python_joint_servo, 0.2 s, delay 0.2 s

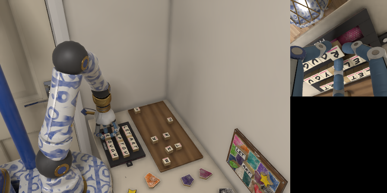R joints -26 17 31 134 -16 33 35, 248 261 46, 0 0 -100, 82 57 0, 24, tips 0 -22 146, 14 8 144, -18 11 146. Torso joints 498. Camera 203 -620 934, 19 76 -62, 97 -25 -1
arm.servo_j([-0.446, 0.300, 0.545, 2.332, -0.280, 0.571, 0.608])
arm.gripper.move(0.024)
arm.move_thumb(0.000, -0.022, 0.146)
arm.move_index(0.014, 0.008, 0.144)
arm.move_middle(-0.018, 0.011, 0.146)
torso.move(0.498)

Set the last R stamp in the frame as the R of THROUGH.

arm.servo_j([-0.458, 0.305, 0.540, 2.334, -0.299, 0.566, 0.612])
arm.gripper.move(0.008)
arm.move_thumb(0.000, -0.018, 0.145)
arm.move_middle(-0.014, 0.005, 0.144)
